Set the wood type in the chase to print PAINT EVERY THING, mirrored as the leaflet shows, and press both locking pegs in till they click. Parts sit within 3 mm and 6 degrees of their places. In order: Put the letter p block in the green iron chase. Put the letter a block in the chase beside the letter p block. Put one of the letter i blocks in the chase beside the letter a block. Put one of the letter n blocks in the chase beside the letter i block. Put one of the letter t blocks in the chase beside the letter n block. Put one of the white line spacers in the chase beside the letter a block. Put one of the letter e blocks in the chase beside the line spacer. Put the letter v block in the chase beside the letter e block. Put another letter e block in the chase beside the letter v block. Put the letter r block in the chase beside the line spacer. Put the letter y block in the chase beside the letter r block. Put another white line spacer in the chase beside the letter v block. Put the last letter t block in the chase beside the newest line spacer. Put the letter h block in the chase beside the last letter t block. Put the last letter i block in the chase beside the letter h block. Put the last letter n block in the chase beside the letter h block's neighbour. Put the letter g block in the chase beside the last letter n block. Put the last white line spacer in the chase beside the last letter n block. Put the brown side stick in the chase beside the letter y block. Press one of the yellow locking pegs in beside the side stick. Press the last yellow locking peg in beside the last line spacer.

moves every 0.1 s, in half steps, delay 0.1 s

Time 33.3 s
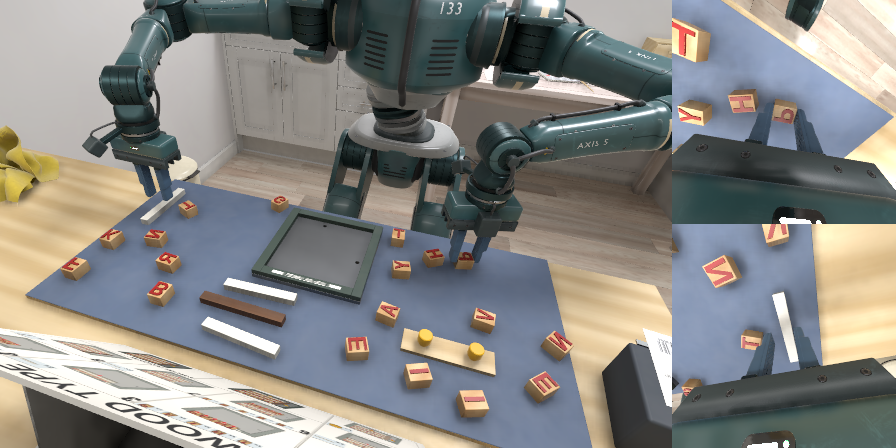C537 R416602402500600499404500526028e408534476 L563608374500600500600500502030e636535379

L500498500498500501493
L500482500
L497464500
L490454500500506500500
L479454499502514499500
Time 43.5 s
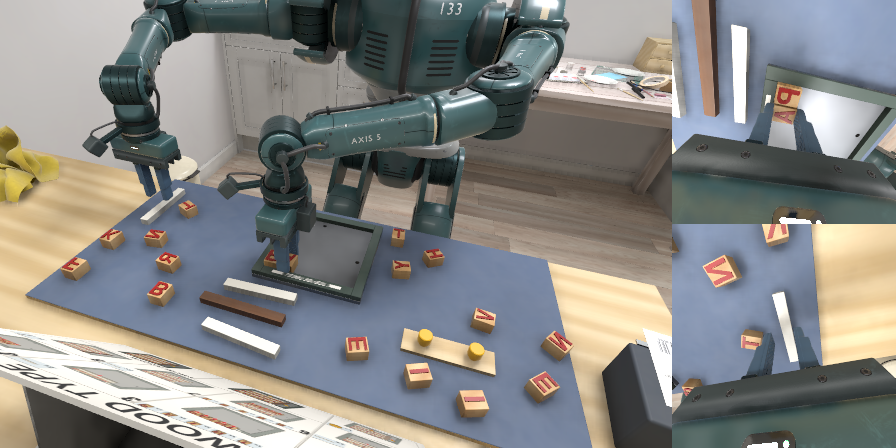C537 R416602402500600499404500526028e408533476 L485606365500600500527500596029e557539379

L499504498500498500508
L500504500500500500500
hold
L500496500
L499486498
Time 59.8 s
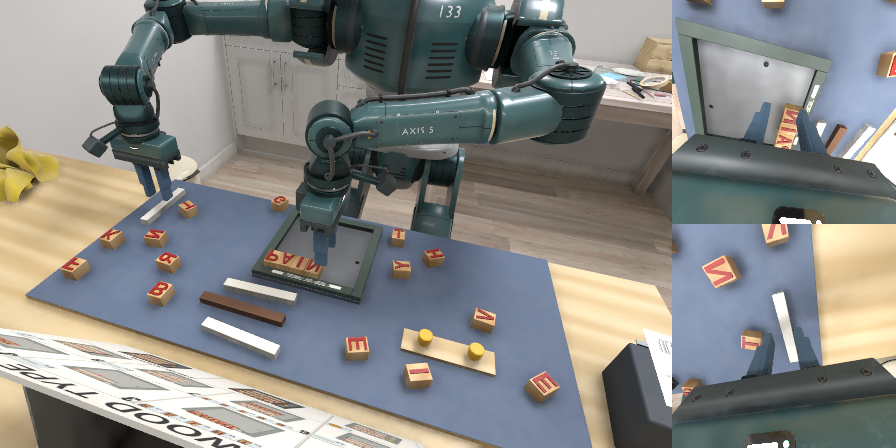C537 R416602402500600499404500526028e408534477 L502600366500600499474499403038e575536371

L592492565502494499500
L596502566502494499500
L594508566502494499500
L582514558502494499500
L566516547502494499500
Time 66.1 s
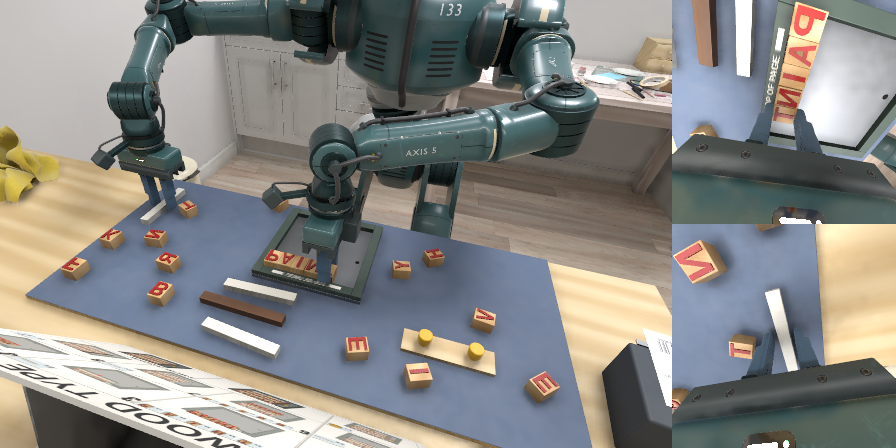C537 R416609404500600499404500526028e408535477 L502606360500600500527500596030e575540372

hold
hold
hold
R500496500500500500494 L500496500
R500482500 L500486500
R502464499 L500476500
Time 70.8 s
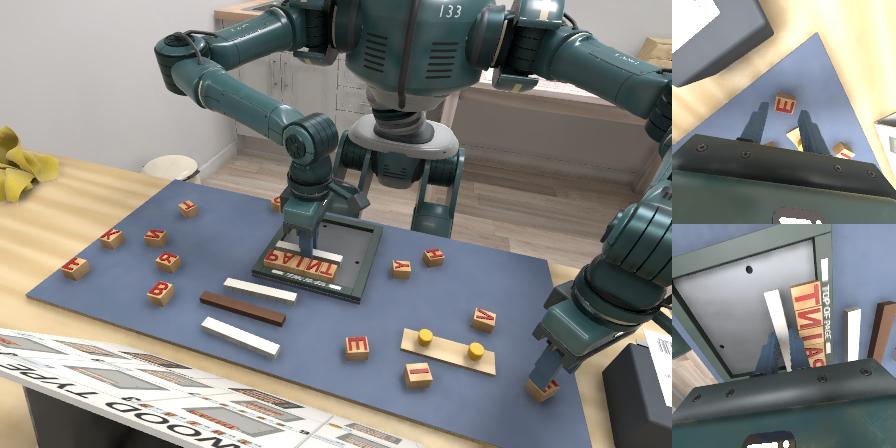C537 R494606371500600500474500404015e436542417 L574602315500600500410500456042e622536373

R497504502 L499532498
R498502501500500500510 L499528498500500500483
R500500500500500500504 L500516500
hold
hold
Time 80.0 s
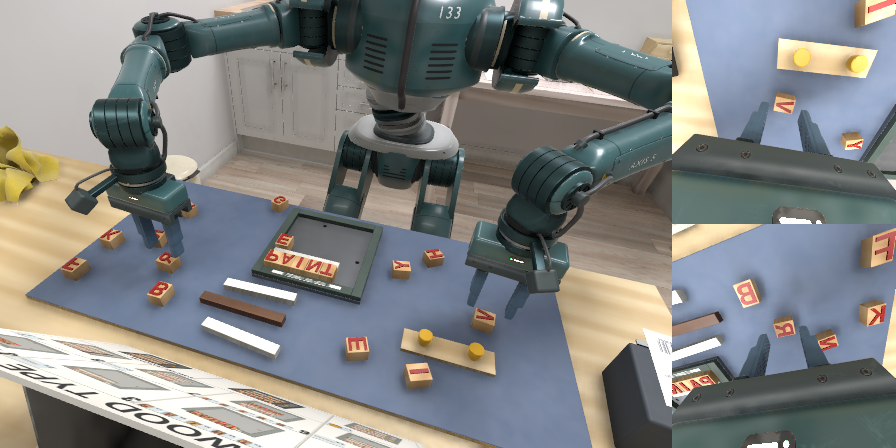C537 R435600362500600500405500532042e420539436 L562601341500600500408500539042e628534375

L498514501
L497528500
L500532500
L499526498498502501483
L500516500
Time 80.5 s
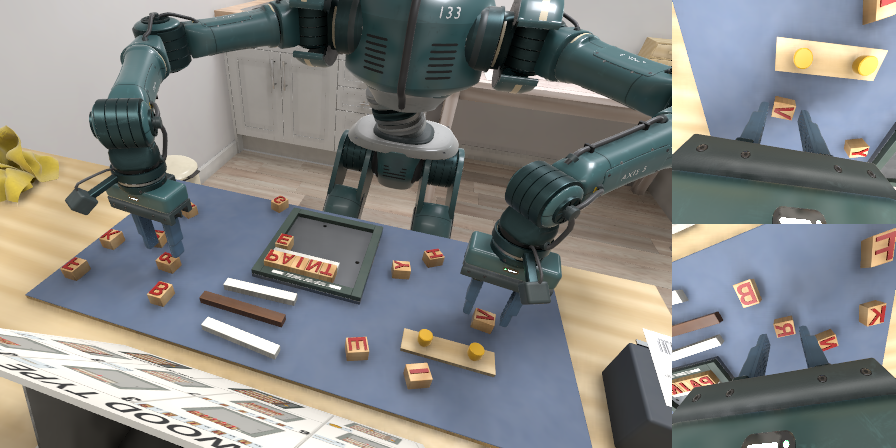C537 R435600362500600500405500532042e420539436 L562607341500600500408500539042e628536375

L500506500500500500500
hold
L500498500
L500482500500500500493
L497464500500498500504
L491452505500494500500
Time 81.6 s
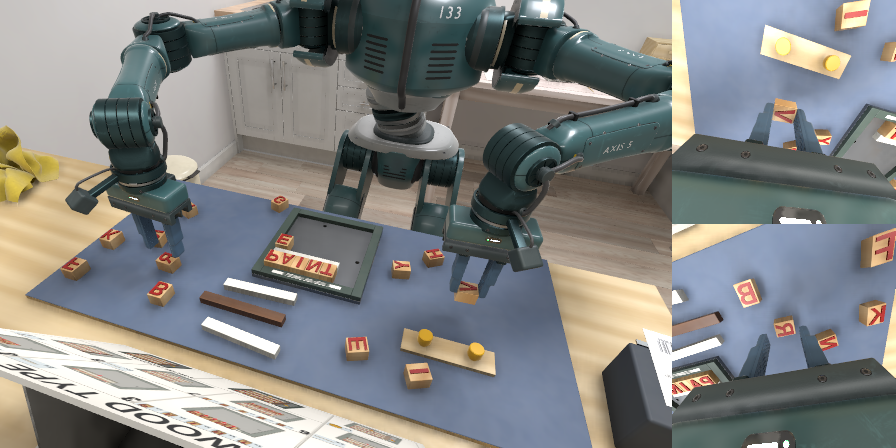C537 R435600362500600500405500532042e420538436 L551596346500600500401500515029e621532372

L381492556500422500500e400498480
L381496556500420500500e396502488
L380502557501420502500e391504495
L381506556501420502500
L381510556498420501500
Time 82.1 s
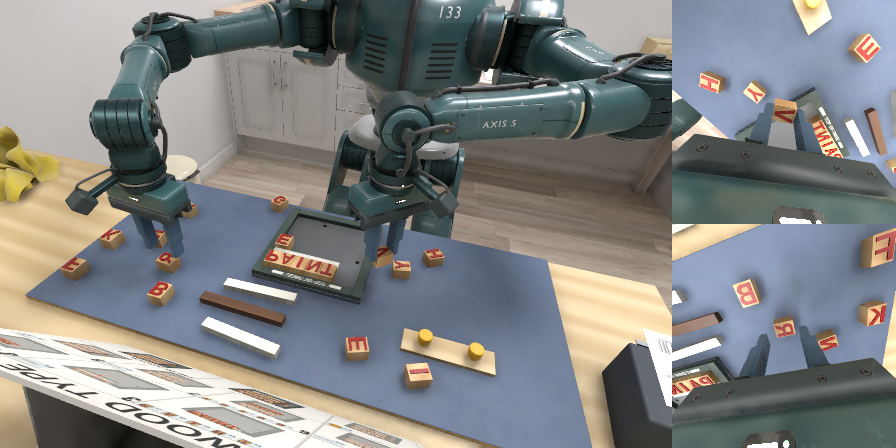C537 R435600362500600500405500532042e420539436 L523594360501600500412501453029e594531368

L384514554498424501500
L399514547498434501500
L420514538500446500500
L451510521500464503500
L475506510500482503500e475498510
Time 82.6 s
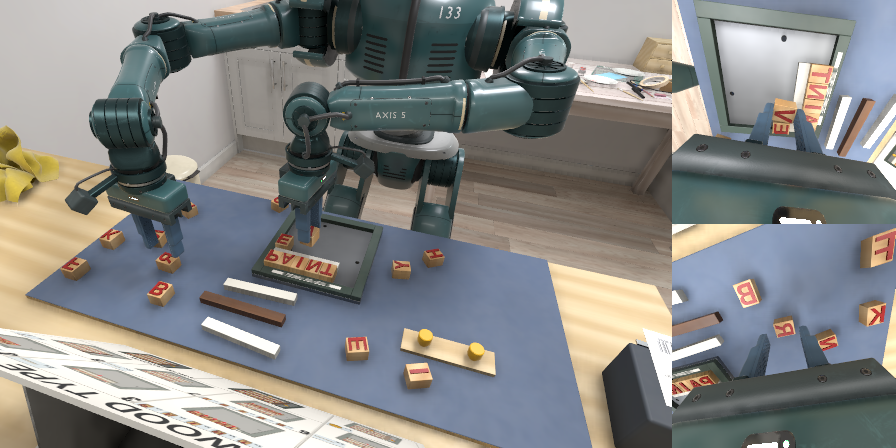C537 R435600362500600500405500532042e420539436 L491598375501600500465500406029e566535374

L491504505
L498502501500498500500
hold
hold
L500498500
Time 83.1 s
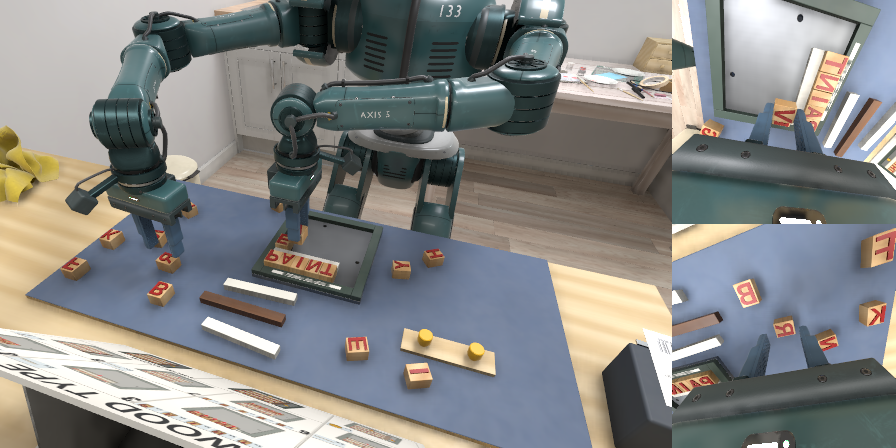C537 R435600362500600500405500532042e420538436 L488599376500600500473500404029e563535376

hold
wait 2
L500512500
L500524500
L500532500
L499530498
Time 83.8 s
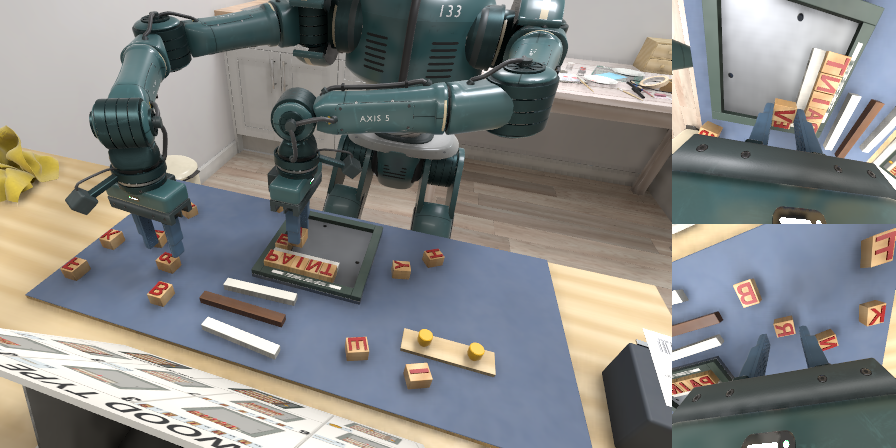C537 R435600362500600500405500532042e420538436 L488600376500600500473500404029e563536376

L498520497
L496510498
hold
L497500500500500500510
L499500498500500500508
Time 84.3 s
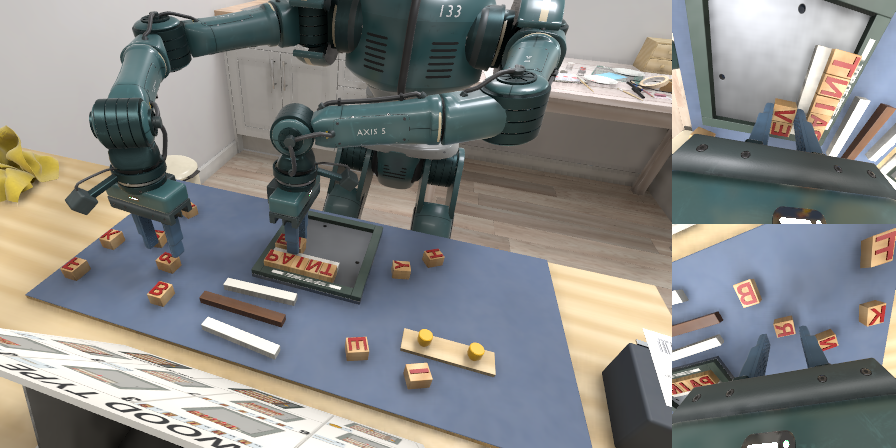C537 R435600362500600500405500532042e420538436 L487606376500600500473500404029e562539376

L500500500
hold
L500498500
L500488500
L502476499500502500500
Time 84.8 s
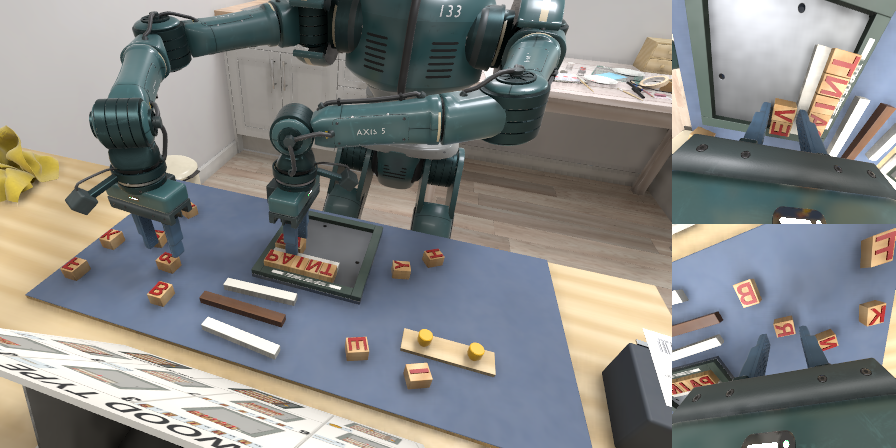C537 R435600362500600500405500532042e420538436 L487606376500600500473500404037e562539376

L504476492500506500500
L511480481500512500500
L522480457500530500500
L536480433500546500505
L547484414500558500500
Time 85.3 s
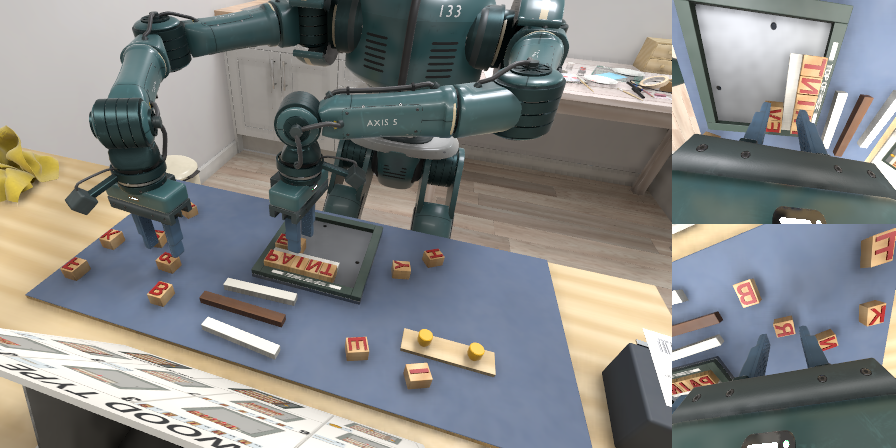C537 R435600362500600500405500532042e420538436 L490600371500600500462500408037e565536375

L552490408500564500500e534492485
L552496405500568500500e528492488
L552502405499566498500e525498493
L551506403499566498500e515506496
L549508407500566500500e507506499
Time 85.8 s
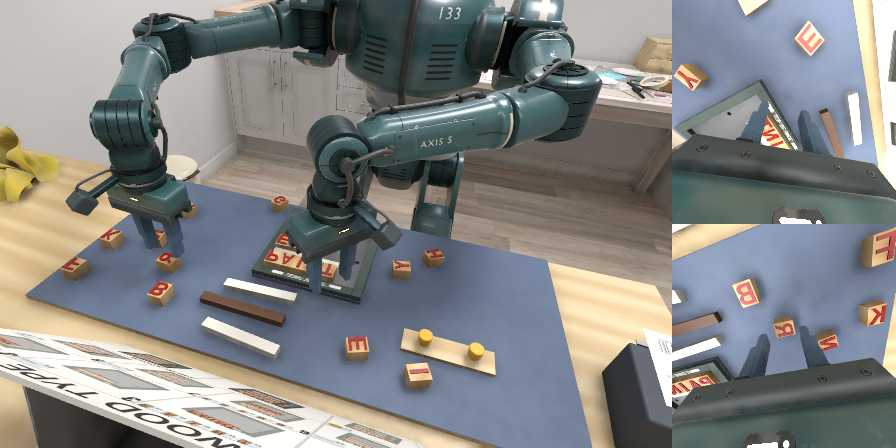C537 R435600362500600500405500532042e420539436 L504598344500600500414500449042e574535371

L543516420500558500500e500512503
L535516434498546501500e497510502
L522512460497530500500
L511506478499516498500
L504502492
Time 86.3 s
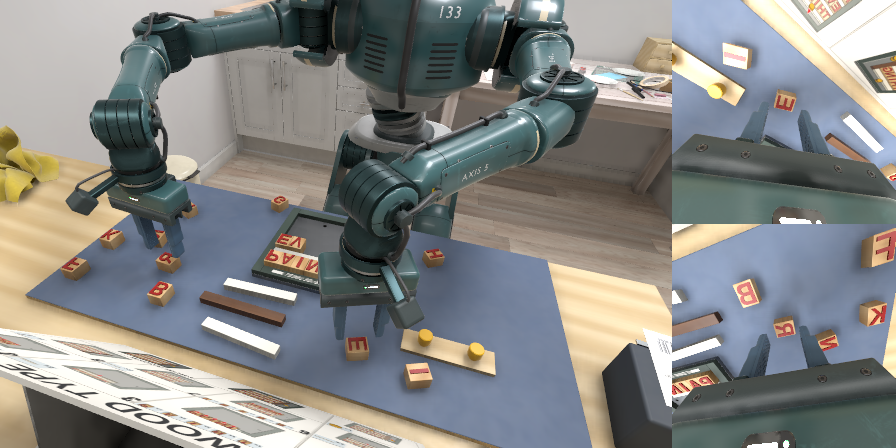C537 R435600362500600500405500532042e420539436 L513601327500600500401500487042e573537372

hold
L500500500498500501500
hold
hold
hold
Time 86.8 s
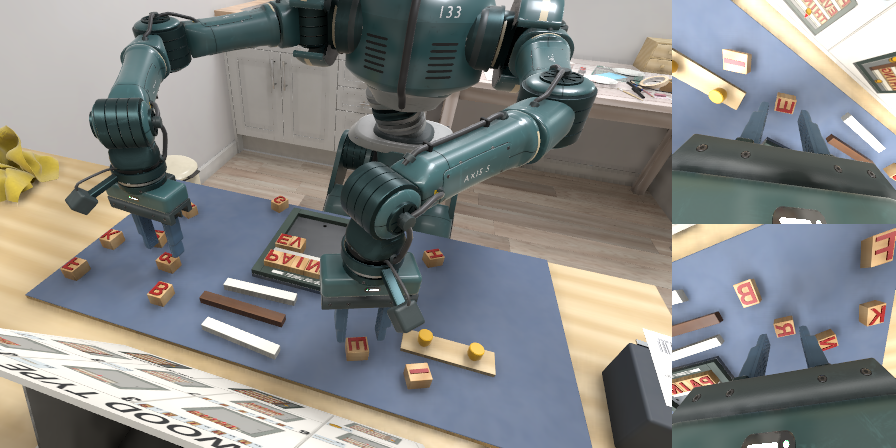C537 R435600362500600500405500532042e420538436 L514601326500600500401500489042e573537372

hold
L499512498
L496526498
L497532500
L500530500500500500483
L500518500
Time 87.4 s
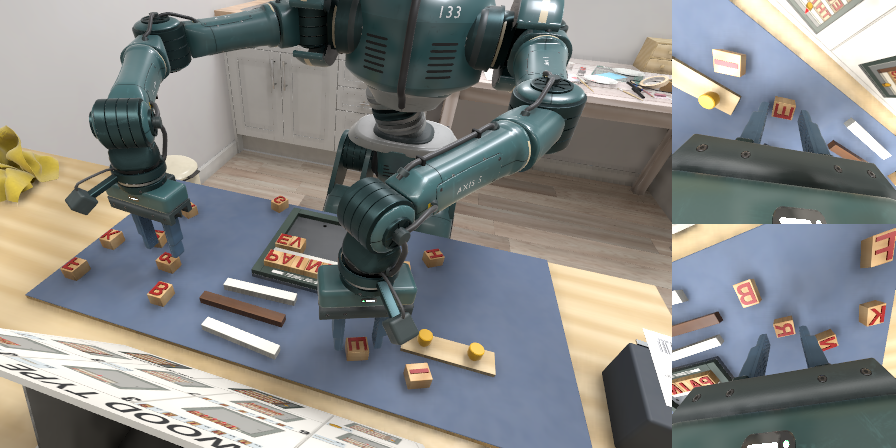C537 R435600362500600500405500532042e420538436 L513606326500600500401500489041e572540372

hold
hold
L500498500
L500482500500500500494
L498464501
L496454508500494500500
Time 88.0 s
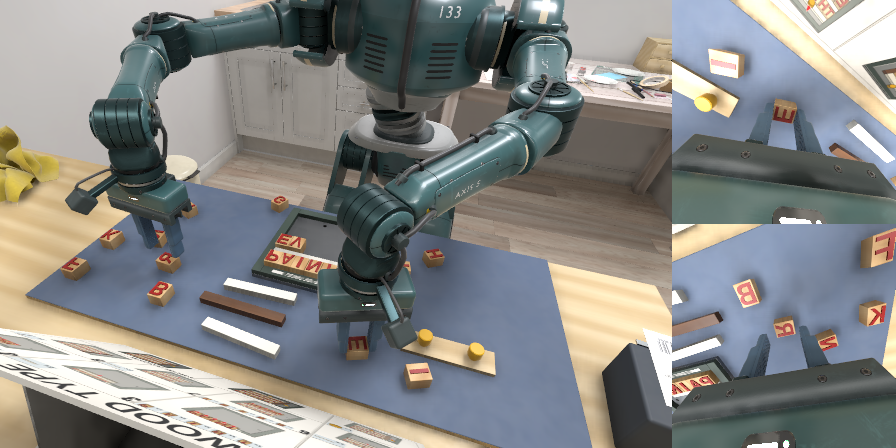C537 R435600362500600500405500532042e420538436 L513607326500600500401500489029e572540373

L492452522502484499500
L478462553502462499500e519474495
L465476584500442500500e521478494
L458488605500426500500e509486495
L452494617503418500500e498492501
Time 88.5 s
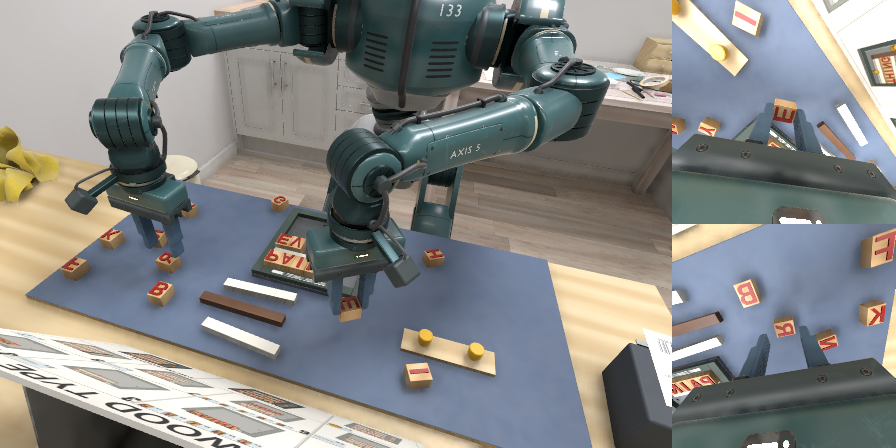C537 R435600362500600500405500532042e420538436 L509596337500600499407500464029e576534371

L452502620503416500500e482498504
L452510617500418500500
L458518602500428500500
L467514580501440502500
L480512552503462500500
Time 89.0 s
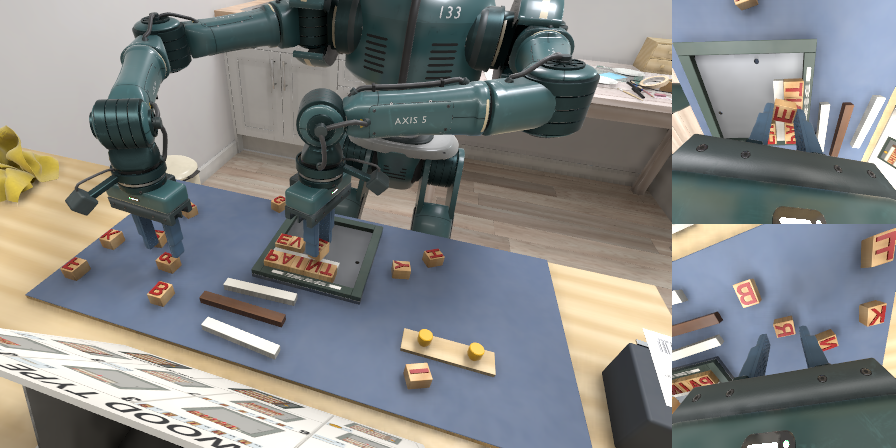C537 R435600362500600500405500532042e420538436 L497597367500600499455499411029e572534372

L490506526502480499500
L496502508
L500502503500498500500
hold
hold
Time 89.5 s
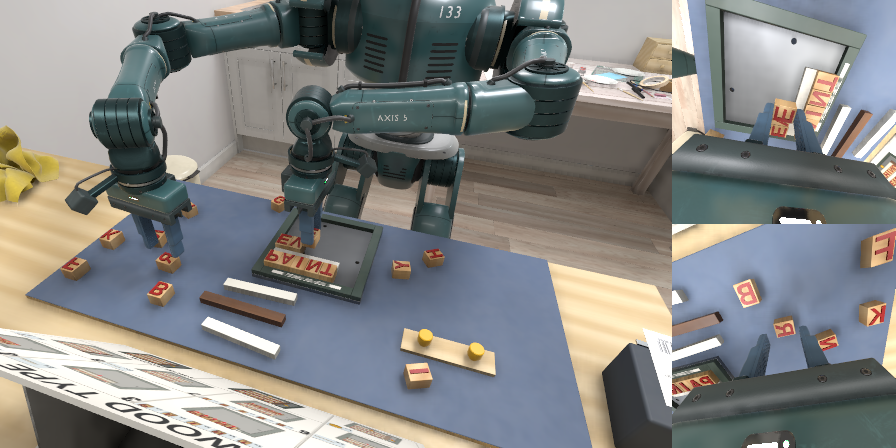C537 R435600362500600500405500532042e420538436 L494599375500600500473500404029e569535373

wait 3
L500510500
L500524500
L500530500
R500502500 L499528498
R500514500 L496520498
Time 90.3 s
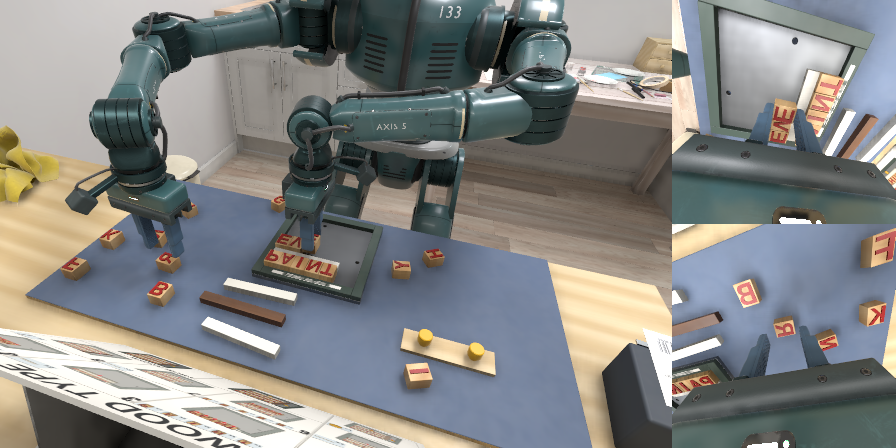C537 R435600362500600500405500532042e420538436 L494603375500600500473500404029e568538373

R499528498 L496510498
R497532500
R497528500500500500483 L499502498500500500510
R500516500 L500500500500500500508
L500500500
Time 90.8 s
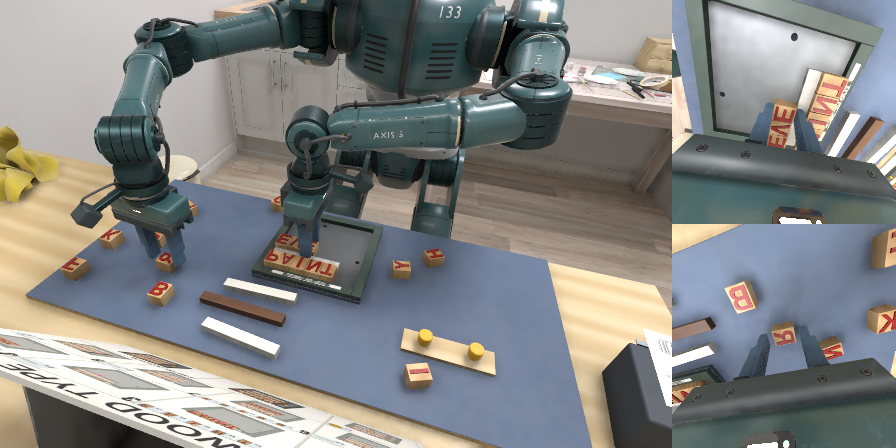C537 R435606362500600500405500532040e420541435 L493606374500600500473500404035e568539374

hold
R500498500 L500498500
R500482500 L500488500e502486499
R500464500500498500493 L503478500
R508452501500494500504 L511476501500506500500
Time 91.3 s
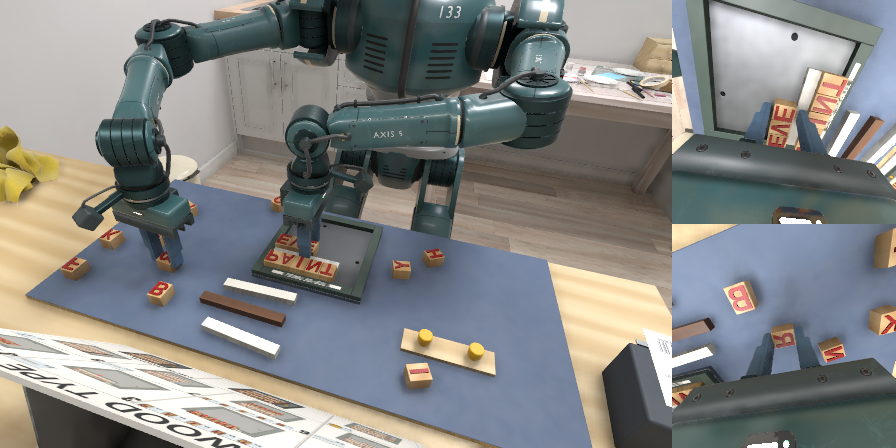C537 R435606362500600500405500532029e420541435 L493605374500600500473500404037e568538374

R521454504500486500500 L522478503500516500500
R548464505500466500500 L555478505500534500500
R574476510500448500500 L586478508500552500505
R594484512500434500500 L609480508500564500500
R604488515502428499500 L620482509500572500500e618480485
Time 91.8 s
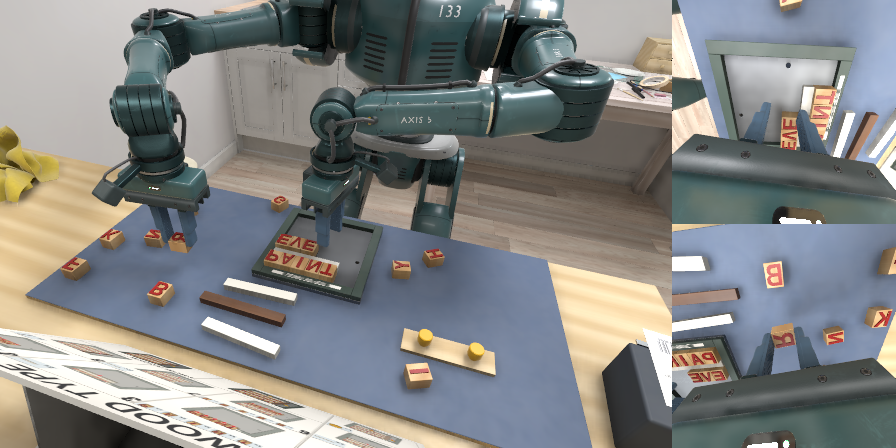C537 R445595364500600500400500509029e420537435 L505599375500600500451500413038e579534370

R606492515502426499500 L624488511502574499500e620480494
R606496515502426499500 L624494511502574499500e620486507
R608502517502424499500 L624500511502576499500e621492517
R608506517502424499500 L620504512502574499500
R605510516500426500500 L606506511500564497500
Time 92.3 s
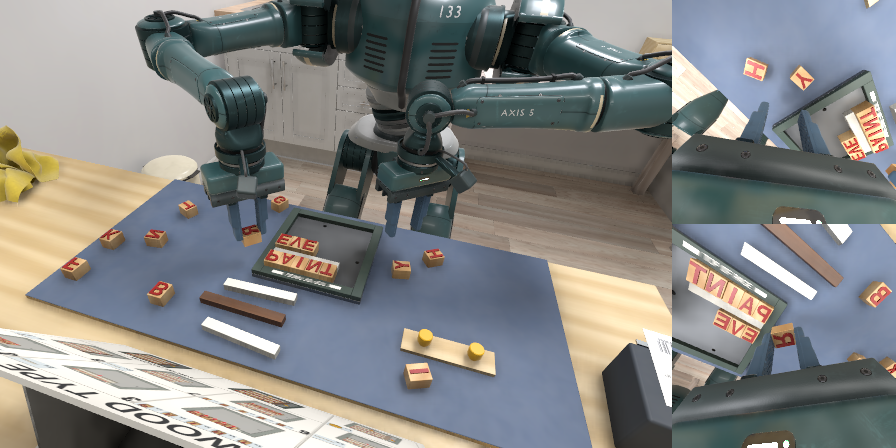C537 R470593367500600500414500449029e426537427 L534596377499600500410499457042e612530370

R601514514500428500500e545504457 L586508508499552498500
R587516513502438499500e544502460 L555508505500532500500
R573516511502450499500 L528506503502516499500
R546512507500468500500
R522506503500484500500 L502498499
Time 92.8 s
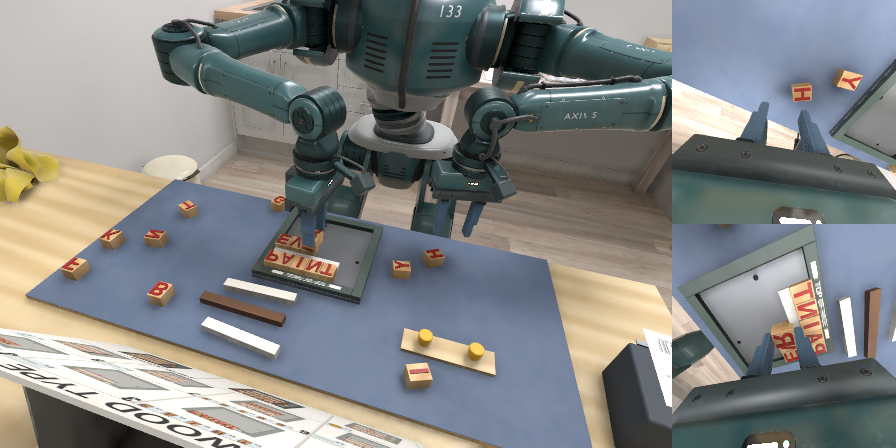C537 R496597372500600500462500407029e437538416 L556597380499600500400499502042e631531376

R507502502 L500500500500500500500
hold
R500500500499500498500
hold
R499500498500500500500
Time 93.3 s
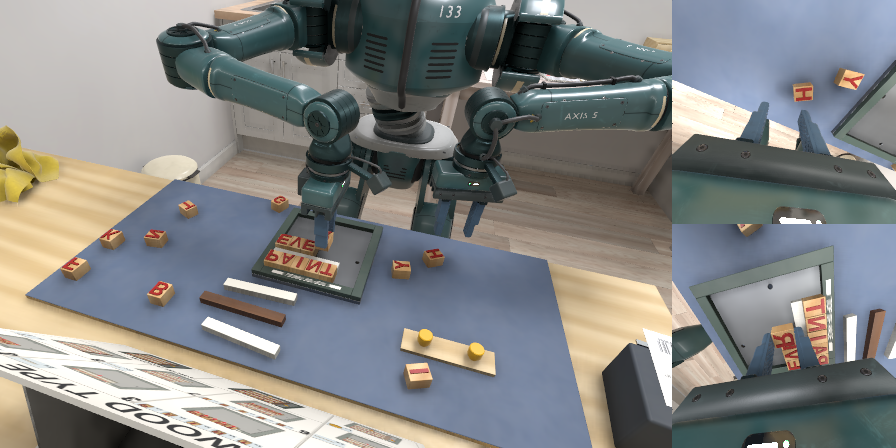C537 R501598372500600500473500404029e439539414 L557597380500600500400500503042e631530377

hold
hold
hold
R500512500
R500524500
